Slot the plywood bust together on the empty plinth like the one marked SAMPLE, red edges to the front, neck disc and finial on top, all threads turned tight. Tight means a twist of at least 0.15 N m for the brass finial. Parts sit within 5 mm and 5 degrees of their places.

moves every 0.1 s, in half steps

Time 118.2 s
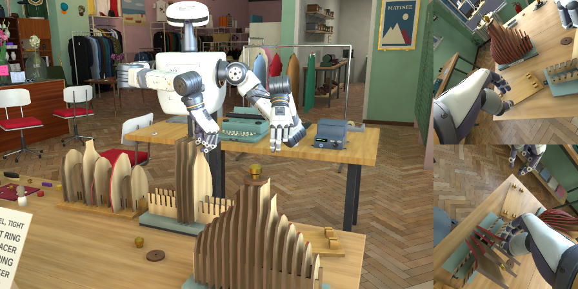C515 R484592561469594515590534473002t516538624i521556623m504554621r490540567l478539560e418536614 L547593562500600500512500599023t515472624i523434626m506434625r490460566l479461559e577600641

R500510500
R500512500
R500512502
R500512500
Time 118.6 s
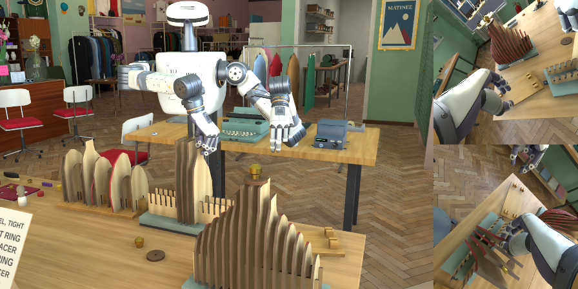C515 R485595561469594515590534473002t516538624i521556623m504554621r490540567l478539560e418538614 L547593562500600500512500599023t515472624i523434626m506434625r490460566l479461559e576600641

R500512500
R500510500
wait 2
Rt500508497i500497499m500498499
R502498500t500502500i500499500m500499500
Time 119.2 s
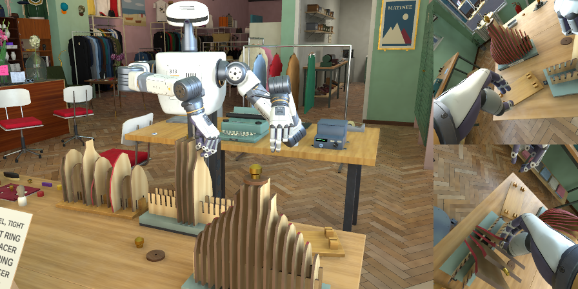C515 R484596561469594515590534472002t516537624i521555623m504554620r490540567l478539560e418539614 L547593562500600500512500599023t515472624i523434626m506434625r490460566l479461559e576600641

R502490500t500499500i500501500m500501500
R504478500
R502462500t500501500
R502450500i500499500
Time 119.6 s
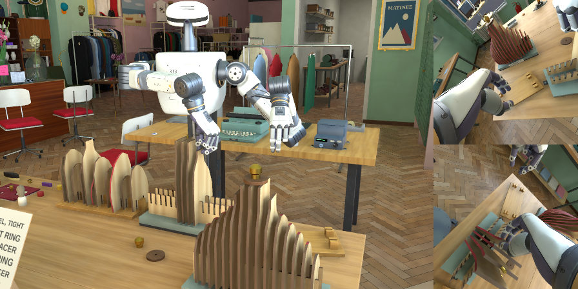C515 R485592561469594515590534473005t516536625i521557623m504555620r490540567l478539560e419537614 L547593562500600500512500599023t515472624i523434626m506434625r490460566l479461559e576600641

R498442502m500498500
R494440508t500497500i501500501m501500502
R487446522500502498500i501501501m501503503
R477458537t499497500i502502502m502505504
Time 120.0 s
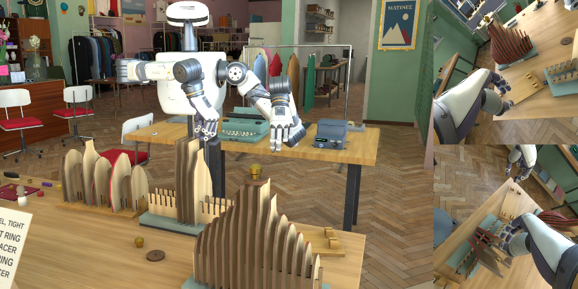C515 R484581563469594515590534472006t516535625i522557624m505555622r490540567l478539560e416531614 L547593562500600500512500599023t515472624i523434626m506434625r490460566l479461559e576600641

R462476555498500496500i501503502e412480507
R450492569498500494500i501502501m501503502e392486513
R436502578498500492500e381492521
R430506578498500492500i500501500e381502529
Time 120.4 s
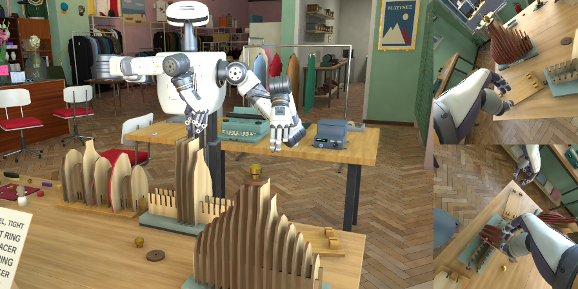C515 R475578575473595513591530471011t515534625i524559625m506559625r490540567l478539560e395528616 L547593562500600500512500599023t515472624i523434626m506434625r490460566l479461559e576600641

R422506572498500492500e383504537
R414504569498502492500e385508545
R406502559498502492500e392506553
R401500549498500492500
